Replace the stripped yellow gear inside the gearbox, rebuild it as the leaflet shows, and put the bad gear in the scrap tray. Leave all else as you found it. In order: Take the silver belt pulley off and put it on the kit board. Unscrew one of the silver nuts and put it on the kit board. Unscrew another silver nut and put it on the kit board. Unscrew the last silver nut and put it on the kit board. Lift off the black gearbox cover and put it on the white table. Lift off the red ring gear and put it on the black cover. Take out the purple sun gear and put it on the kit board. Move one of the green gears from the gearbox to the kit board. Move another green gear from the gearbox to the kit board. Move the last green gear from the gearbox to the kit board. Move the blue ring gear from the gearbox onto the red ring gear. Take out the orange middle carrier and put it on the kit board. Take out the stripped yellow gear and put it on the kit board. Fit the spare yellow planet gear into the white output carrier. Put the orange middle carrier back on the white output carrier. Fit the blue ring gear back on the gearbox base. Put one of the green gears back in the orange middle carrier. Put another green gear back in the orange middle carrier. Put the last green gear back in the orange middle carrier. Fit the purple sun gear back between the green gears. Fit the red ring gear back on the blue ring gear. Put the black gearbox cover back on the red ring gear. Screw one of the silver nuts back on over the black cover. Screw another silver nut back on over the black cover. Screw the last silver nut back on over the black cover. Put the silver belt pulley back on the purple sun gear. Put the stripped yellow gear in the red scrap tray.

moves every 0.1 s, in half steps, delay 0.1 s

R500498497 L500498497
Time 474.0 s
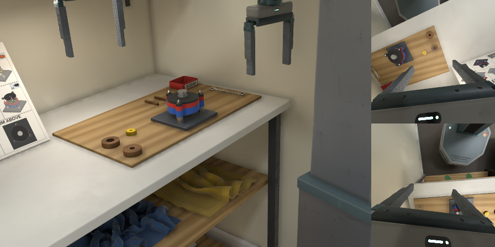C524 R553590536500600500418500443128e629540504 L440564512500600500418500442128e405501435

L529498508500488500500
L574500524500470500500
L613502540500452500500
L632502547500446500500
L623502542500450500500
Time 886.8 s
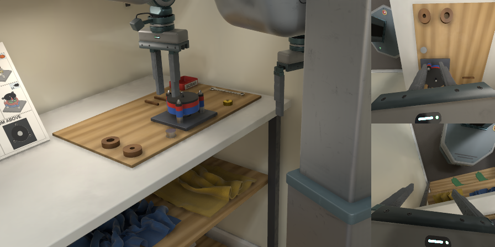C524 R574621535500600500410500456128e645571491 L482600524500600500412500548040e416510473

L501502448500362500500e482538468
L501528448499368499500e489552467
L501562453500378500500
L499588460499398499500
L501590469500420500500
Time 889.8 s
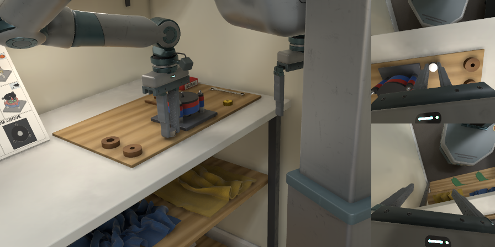C524 R574621535500600500410500456128e645571491 L482620509500600500434500425026e416534461

L501368504e481430520
L511404539e508446539
L526444582
L537478621
L543492639
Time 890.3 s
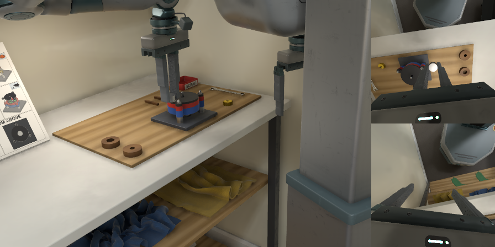C524 R574621535500600500410500456128e645571491 L484599518500600499434499425026e415521467

L537504621503500500500
L527512592
L513512550
hold
hold
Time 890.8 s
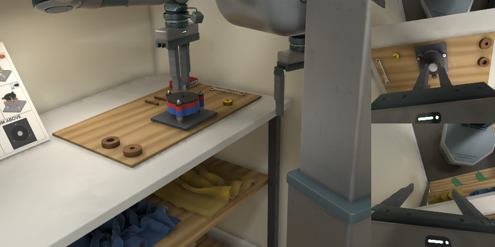C524 R574621535500600500410500456128e645571491 L491601539500600499434499425026e430520480

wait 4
L500498497
hold
hold
L500500497
L499504499
L499508499
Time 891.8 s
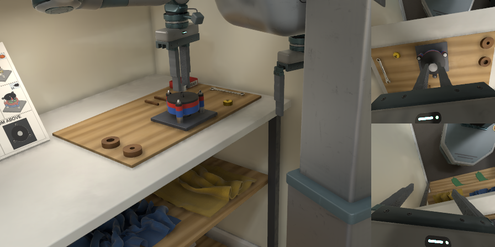C524 R574621535500600500410500456128e645571491 L491601539500600500434500425026e430521480

L499510499
L500510497
L500510497
L499512496
L500512497
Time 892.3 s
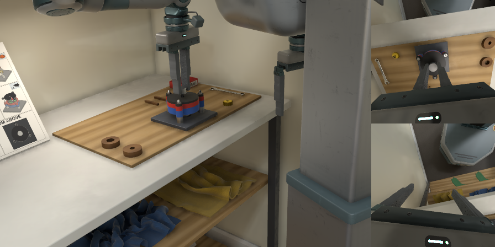C524 R574621535500600500410500456128e645571491 L491603539500600500434500425026e431522480

L500510497
L500510497
L499508499e503498503
hold
hold
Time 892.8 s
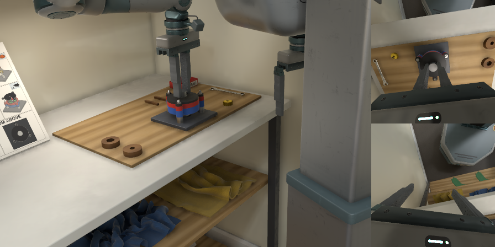C524 R574621535500600500410500456128e645571491 L491605539500600500434500425026e431523480

hold
L499498499
hold
hold
hold
L500498497
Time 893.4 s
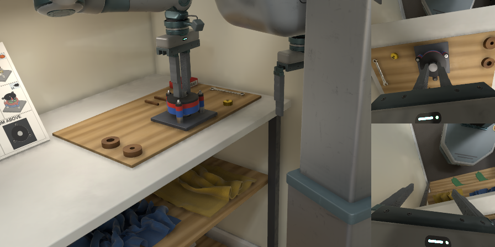C524 R574621535500600500410500456128e645571491 L491605539500600500434500425026e431522480

hold
hold
hold
L499498499500500500515
L499498499500500500513
hold
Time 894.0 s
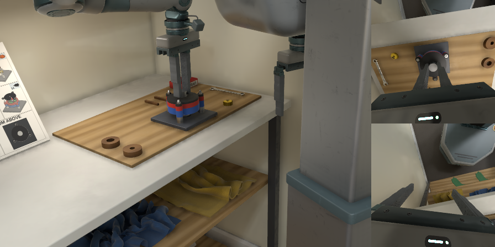C524 R574621535500600500410500456128e645571491 L491605539500600500434500425039e431522480

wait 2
L499482493
L498460486
R499484499504500502500e508490509 L493442460
R496464501510500505500e525476518 L489438426
R470460517515494508500e510478532 L488444395
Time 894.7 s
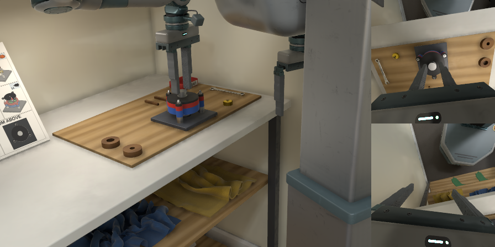C524 R574621535500600500410500456128e645571492 L491601537500600500434500425039e429520480

R438468548521484508460 L487452376
R495504494499500501460 L507516531
R495504494499500501460
R495504494499500501460
R500502500499500501460
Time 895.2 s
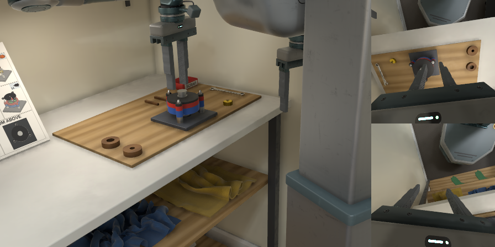C524 R572619534499600502410499456088e646570492 L489596528500600500434500425039e424519476

R501498499500500500478
R500498497e493506495 L501498499503500500500
Re486512488
Re481518482
hold
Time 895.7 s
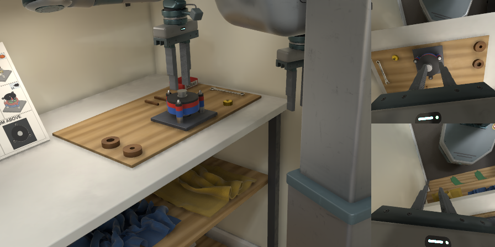C524 R572620534498600501410499456037e645571491 L490598533500600500434500425039e426520478

hold
hold
hold
hold
R474494502e490492528 L495486459
R447492505501498501500e481482556 L492472420
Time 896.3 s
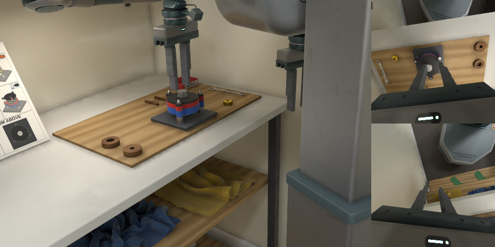C524 R572620534498600501410499456037e643573489 L490598533500600500434500425039e426520478

R413488517506494503500e465472586 L487462388
R391486529510488507500e448476588 L484460379
R499498499500500500500 L499498499500500500500
L507512540
hold
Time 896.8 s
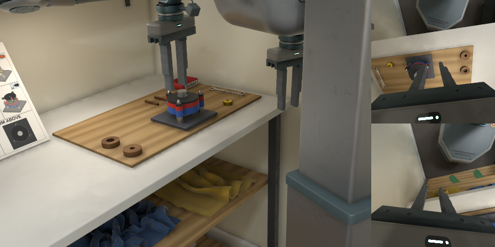C524 R566619534498600502411499455037e641570496 L488592516500600502434501425039e417518470

hold
hold
hold
B499505502
B498518509
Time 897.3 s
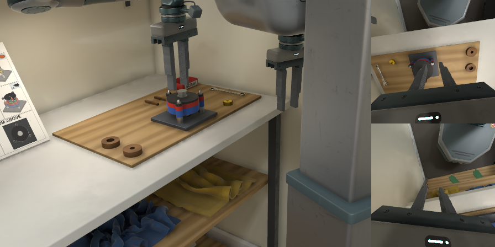C524 R565619534498600501411499455037e641571496 L489594523500600501434500425039e421519474

B496534518
B494547525
B493553529
B493551528
R506500500 B495541523
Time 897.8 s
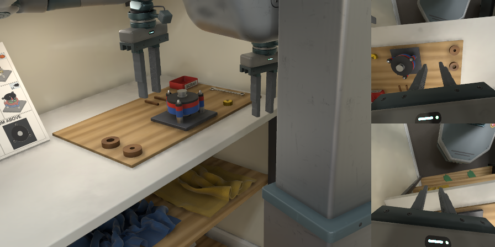C524 R542619525498600501414499449037e620571492 L467594509500600501439500421039e402519455

B497525514
hold
hold
hold
hold
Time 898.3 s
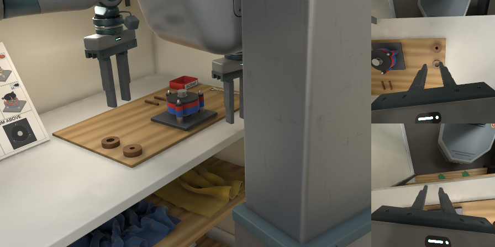C524 R528619519498600501416499445037e607571488 L453594499500600501443501418039e391519443

hold
hold
hold
hold
hold
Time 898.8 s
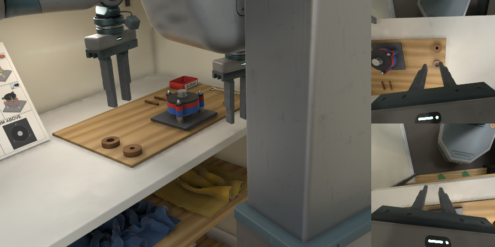C524 R527619518498600501416499445037e607571488 L453594499500600501443501418039e390519442

hold
hold
hold
R496494522507494505500
R495490551512488510500
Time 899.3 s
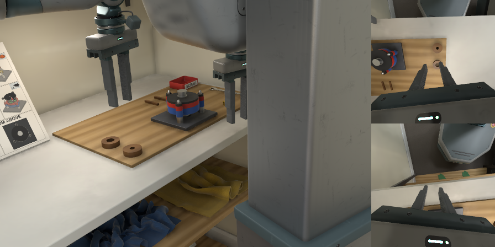C524 R528619519498600501416499445037e607571488 L453594499499600501443500418039e390519442

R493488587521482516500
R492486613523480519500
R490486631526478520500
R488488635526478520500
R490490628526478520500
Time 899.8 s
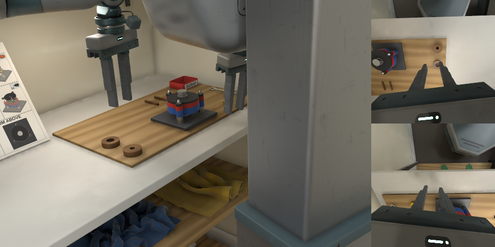C524 R526618536487598513423498436037e612565493 L453594499499600501443500418039e390519442

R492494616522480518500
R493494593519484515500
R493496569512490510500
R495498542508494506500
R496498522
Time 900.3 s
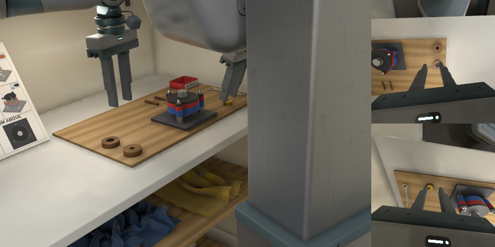C524 R525617559473594523433500426037e614561497 L453594500499600501443500418039e390519442

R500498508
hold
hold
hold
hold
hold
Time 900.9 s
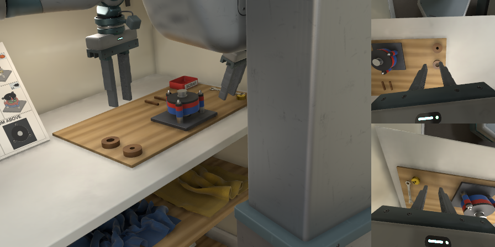C524 R525617563472593525434500425037e614560498 L453594499499600501443500418039e390519442

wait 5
R499496496
hold
hold
hold
R526494522500546500500
R552492548500588500500
R568494562500614500500
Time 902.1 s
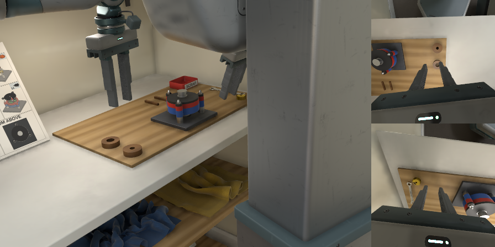C524 R526617564475593528425500433037e613561498 L453594500499600501443500418039e390519442

R565500557501608499500
R545502537501574499500
hold
R508498503
hold
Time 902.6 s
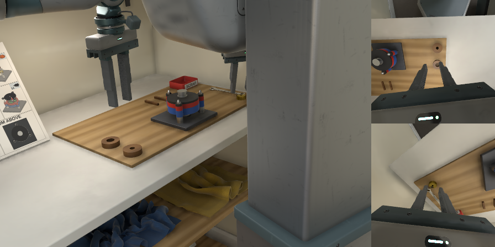C524 R536617574494593537401500485037e605567495 L453594500499600501443500418039e390519442

hold
hold
hold
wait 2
R500510500500502500500
R501522501
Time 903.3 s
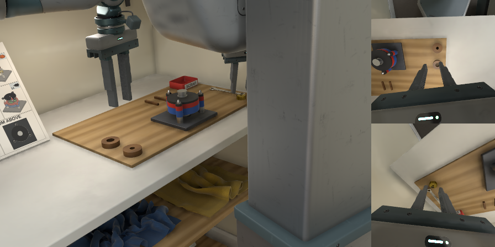C524 R537617573495593537401500485037e605568495 L453594500499600501443500418039e390519442

R500528500
R501524499
R500514497
hold
hold
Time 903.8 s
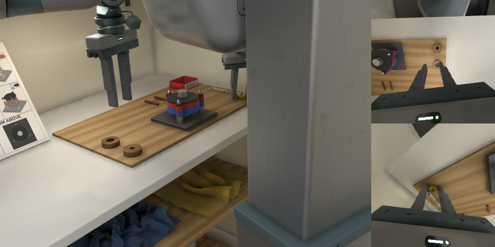C524 R537622574495593537401500486037e604569493 L453594500499600501443500418039e390519442

hold
R500498497500500500482
hold
hold
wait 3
R499466499
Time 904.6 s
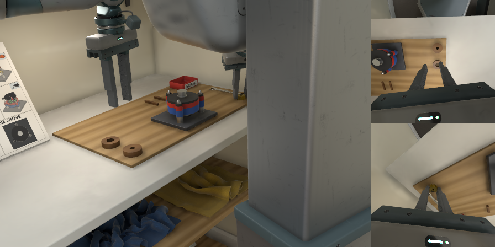C524 R537622574495593537401500486025e604569493 L453594499499600501443500418039e390519442

R497440500
R487438512503494500500
R471462524500486500500
R438484551500472500500
R410492577500462500500
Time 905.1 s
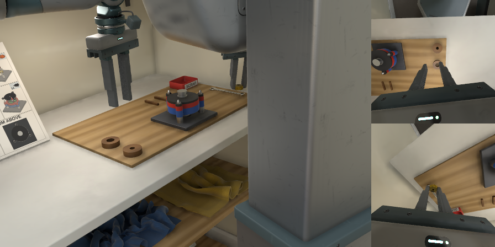C524 R534614576493593537402500482025e604567497 L453594499499600501443500418039e390519442

R391492594500454500500
R384490601501450501500
R382488600501448501500
R384488598501450501500
R387488596501450501500
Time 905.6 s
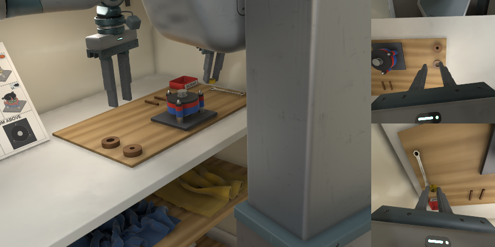C524 R512613596482593532414500450025e586560512 L453594500499600501443500418039e390519442

R393492593503454500500
R409496578504460502500
R429498559503470500500
R460498534503482500500
R482496513
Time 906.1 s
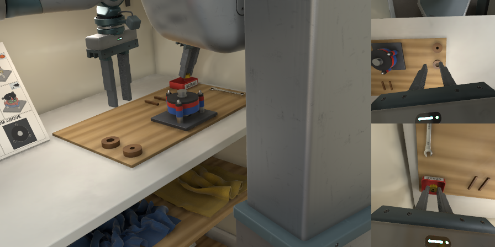C524 R492613614473593525432500427025e560547525 L453594500499600501443500418039e390519442

hold
hold
R500498497
hold
hold
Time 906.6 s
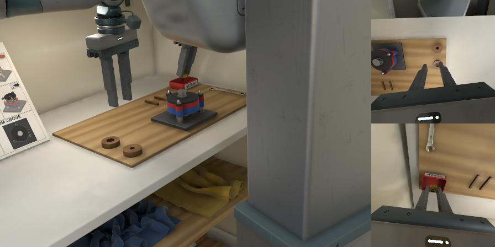C524 R491613615472593525433500425025e557544526 L453594499499600501443500418039e390519442

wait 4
R502496496
hold
hold
hold
R500520497
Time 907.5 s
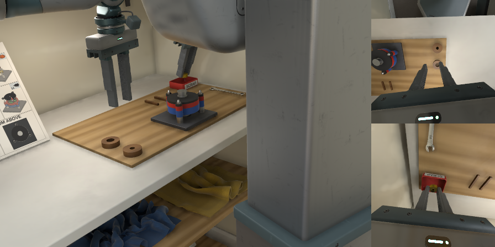C524 R491613615472593525433500425025e557545526 L453594499499600501443500418039e390519442

R501540499
R500548497
R500536497
R499520496
hold
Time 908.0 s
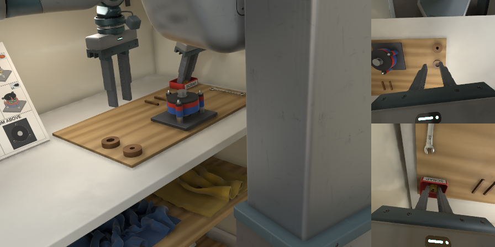C524 R491620615472593525434500425025e554545526 L453594500499600501443500418039e390519442

hold
hold
R500498497500500500514
R500498497500500500512
R500496497
hold
